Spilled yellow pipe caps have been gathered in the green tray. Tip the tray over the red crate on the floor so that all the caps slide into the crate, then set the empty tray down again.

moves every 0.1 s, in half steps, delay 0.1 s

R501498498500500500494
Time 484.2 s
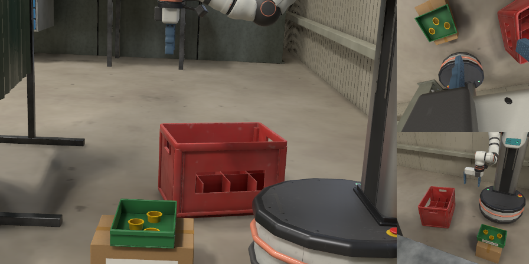C513 R483550685500600500500500600096e545516674

R501502496499496502500
R502508490497488503489
R500516483494482504500
R500522478491476505494
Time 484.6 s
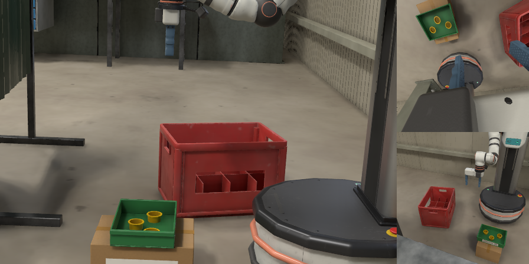C513 R483552683498600497491503600085e547517673

R501524475491470507500
R502526473490466509494
R500526472487466510500
R503528471487468510495
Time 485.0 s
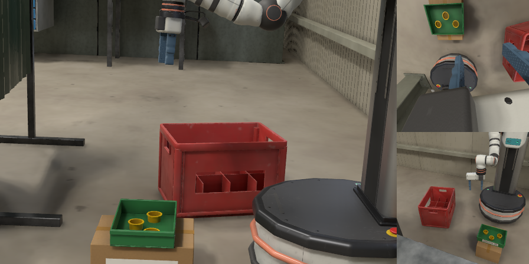C513 R483558677495599488466510594073e550520673

R505526472490468509500
R505526472490468509494
R503526471488468508500
R505528472487466510494
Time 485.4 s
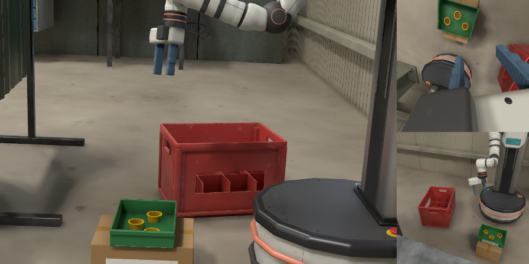C513 R483564671493597478443515581062e553522673

R507526472489466511500
R507526472489468511494
R507526471488468508500
R509526471488468508495
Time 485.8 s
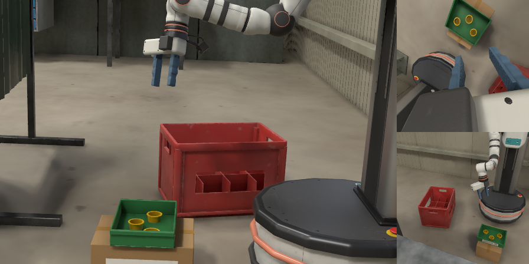C513 R485570665494594467423516562050e555523673

R509526471489468511500
R509526471489468511494
R511524472489468511500
R511524472489468511495
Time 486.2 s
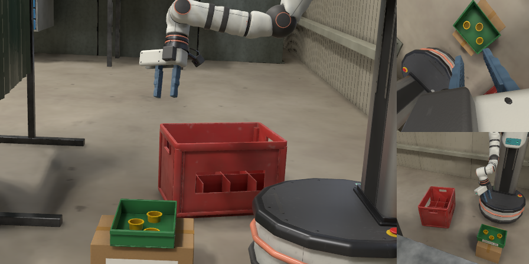C513 R487576659496591458409514539039e556524673

R514524469489468511500
R515524467489468511494
R517524468489468511500
R517520468489470511494
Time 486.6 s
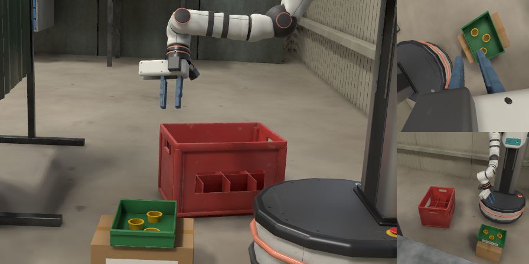C513 R490582652501587450401509513028e556524673

R515516472492476510500
R513514479495482507500
R510508487497488503500
R503502493
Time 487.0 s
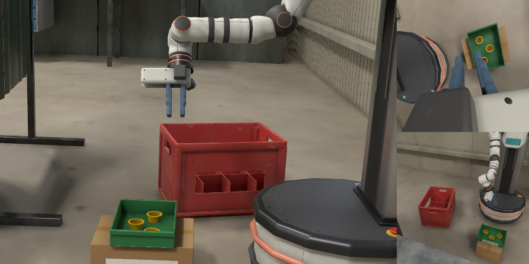C513 R493585647505584446400504497022e556523672

R501500498
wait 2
R500502500
R500510500e502512501
R500520500499500502500e502524501
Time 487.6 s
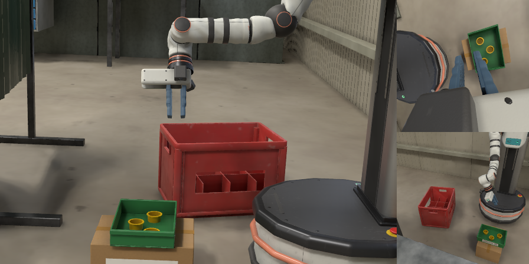C513 R493586647505584446400504497022e556524672

R501528498e502532501
R501536498e500536500
R501546498e497538501
R500548500e497538503
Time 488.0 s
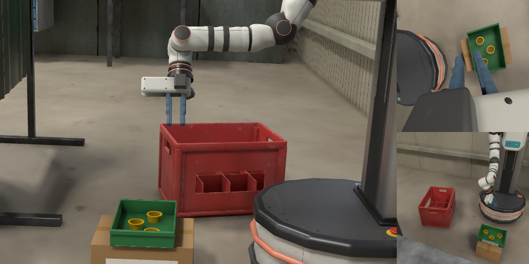C513 R493595647504584446400503497022e556532672

R500542500e497538501
R502538501e500540500
R503538499e500540500
R501536498e500540500
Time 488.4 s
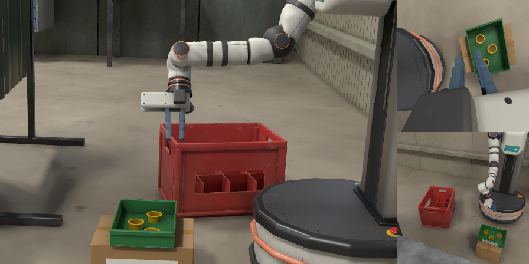C513 R493603647504584446400503497022e556540672

R500538500e498540499
R500540500e497540501
R501540498e500540500
R501540498e500540500
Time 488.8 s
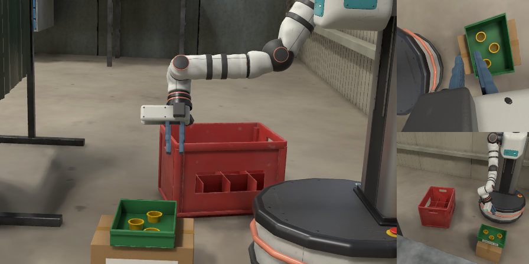C513 R493612647504584446400504497022e556549672

R500538500e500540500
R500538500e500540500
R500536500e500540500
R500538500e500540500
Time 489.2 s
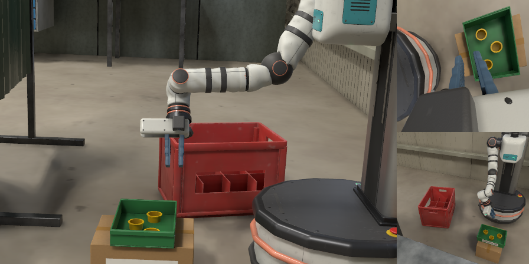C513 R493621647504584446400503497022e556558672

R501538498e500540500
R503540499e500540500
R502538501e500540500
R500538500e500540500
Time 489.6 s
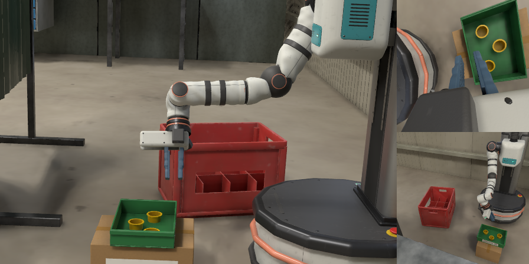C513 R493630647504584446400504497022e556567672

R500538500e498540499
R500538500e498540499
R500534500e500540500
R501526498e503540497
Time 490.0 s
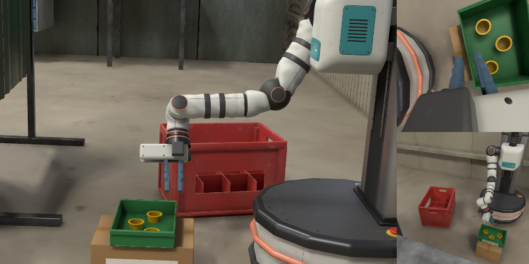C513 R493638647504584446400503497022e556576672

R501516498e503528499
R500506500e500510500
Re497500501
hold
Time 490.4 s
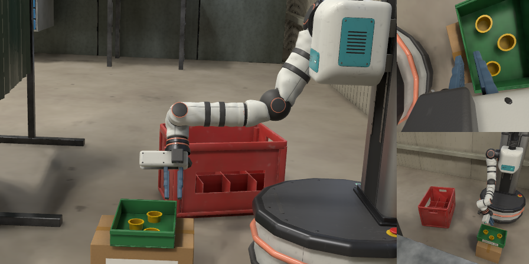C513 R493641647504584446400503497022e556579672

hold
R504514506501502503500
R507528509500502504500
R509542510502502505500
R507552505505502504500
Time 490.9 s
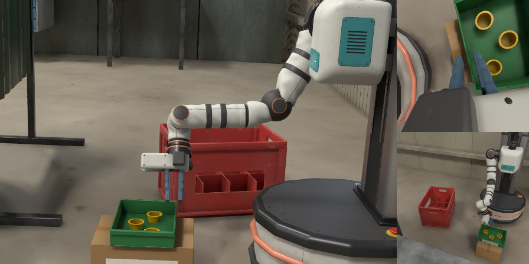C513 R494645648502584446400501498022e558580673

R500552496506502502500
R491544490506500502500
R490534487
R494522489
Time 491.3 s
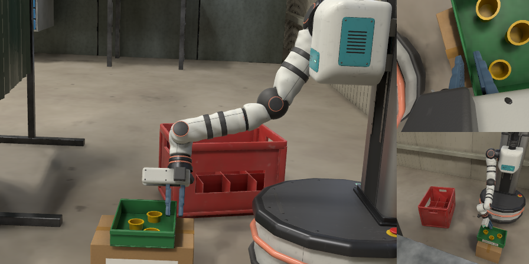C513 R493656647501586449400500499022e552577673

R496510494502502501500
hold
hold
R501500498502500501478
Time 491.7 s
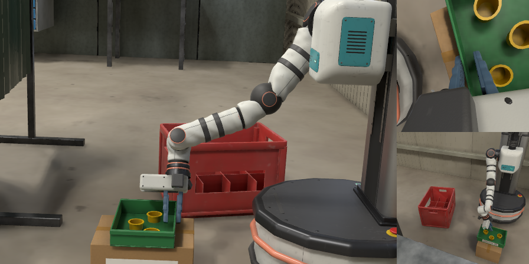C513 R492658646501586449400500499022e550576672

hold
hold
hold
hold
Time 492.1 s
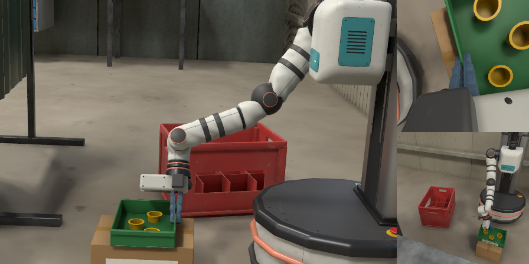C513 R492658646500587450400500499003e551576672

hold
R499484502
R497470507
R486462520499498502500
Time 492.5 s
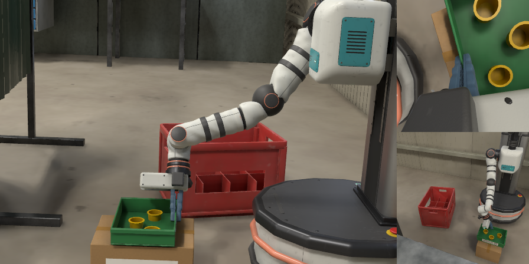C513 R492655647500587450400500499004e553577672

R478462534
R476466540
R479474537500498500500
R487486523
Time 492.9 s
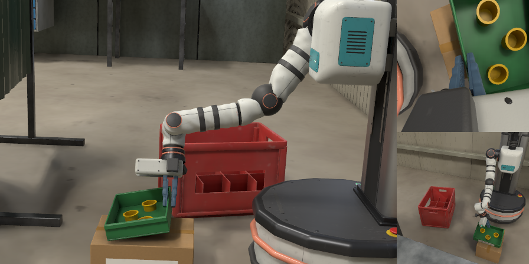C513 R487648655501587450400500498010e550576676

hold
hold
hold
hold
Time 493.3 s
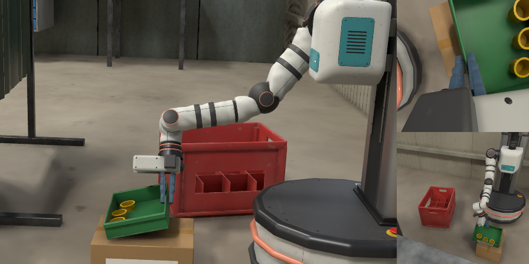C513 R487648656502587450400501498010e549576677

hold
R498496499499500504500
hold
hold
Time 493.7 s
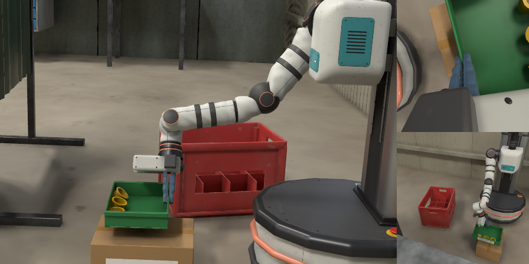C513 R487648656501586450400500498003e549576677

hold
R499492519
R497486542502500501500
R495482562504500501500
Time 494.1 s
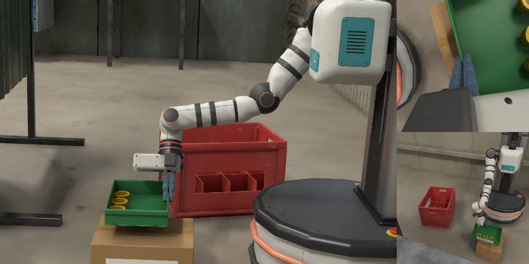C513 R486646660501587450400500498003e550577679

R496478576504498501500
R497474589504498501500
R499472596506500500500
R502470600506500500500
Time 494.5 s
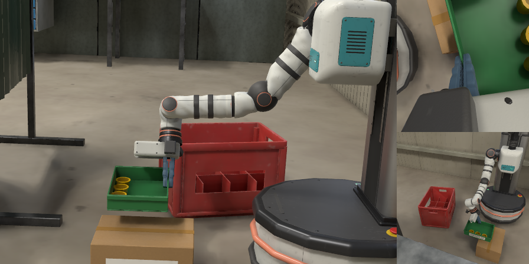C513 R486641679501589453400500497003e549576690

R504470600506500500500
R508468600507500498500
R511468599509500499500
R512468599508500501500
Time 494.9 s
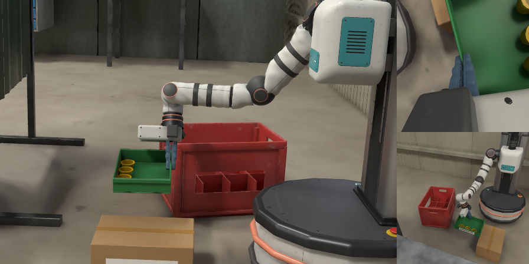C513 R487635702502591458400501497003e550574702

R517466599509500499500
R519464598509502499500
R523464595509502499500
R527464595509502499500
